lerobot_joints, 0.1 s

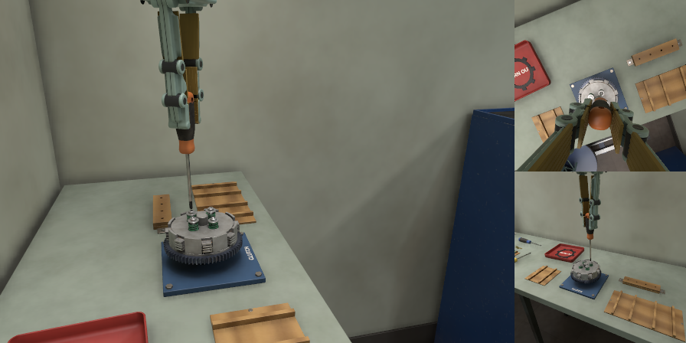R joints 1 34 96 0 51 -12, 822 -15 276, 0 0 -100, 18 -98 0, 31. Torso joints 153. Base. Camera 429 524 395, 42 -85 -32, -90 -44 0
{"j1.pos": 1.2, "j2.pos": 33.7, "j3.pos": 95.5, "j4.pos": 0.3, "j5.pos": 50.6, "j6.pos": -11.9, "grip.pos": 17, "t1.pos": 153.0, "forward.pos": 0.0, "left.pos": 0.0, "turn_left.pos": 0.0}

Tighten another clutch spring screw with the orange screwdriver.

{"j1.pos": 1.2, "j2.pos": 33.8, "j3.pos": 95.4, "j4.pos": 0.2, "j5.pos": 51.0, "j6.pos": -32.3, "grip.pos": 12, "t1.pos": 153.0, "forward.pos": 0.0, "left.pos": 0.0, "turn_left.pos": 0.0}
